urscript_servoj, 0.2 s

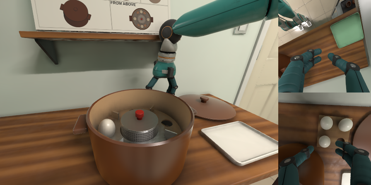R joints 88 50 -84 73 90 -70 127, 588 -211 90, 14 1 -99, 10 -100 0, 56, tips 0 -37 146, 12 36 147, -12 36 147. L joints 72 87 -55 117 -81 91 110, 389 322 208, 0 -1 -100, 47 88 -1, 16, tips 0 17 146, 12 -16 147, -12 -16 146. Torso joints 483. Base. Head -14 22. Camera 198 -23 276, 90 -23 -37, -24 -97 0
servoj([1.5275, 0.8708, -1.4659, 1.2802, 1.5639, -1.2247, 2.2111]) # right
rq_move(141) # right
set_thumb([0.000, -0.037, 0.146]) # right
set_index([0.012, 0.036, 0.147]) # right
set_middle([-0.012, 0.036, 0.147]) # right
servoj([1.2560, 1.5121, -0.9524, 2.0383, -1.4156, 1.5836, 1.9243]) # left
rq_move(223) # left
set_thumb([0.000, 0.017, 0.146]) # left
set_index([0.012, -0.016, 0.147]) # left
set_middle([-0.012, -0.016, 0.146]) # left
set_torso([0.483])
set_base([0.000, 0.000, 0.0000])
set_head([-0.2458, 0.3828])

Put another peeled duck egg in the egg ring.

servoj([1.4866, 0.8324, -1.4696, 1.2280, 1.5412, -1.1886, 2.1923]) # right
rq_move(139) # right
set_thumb([0.000, -0.038, 0.146]) # right
set_middle([-0.012, 0.037, 0.147]) # right
set_middle([-0.012, -0.015, 0.146]) # left
set_head([-0.2438, 0.3829])
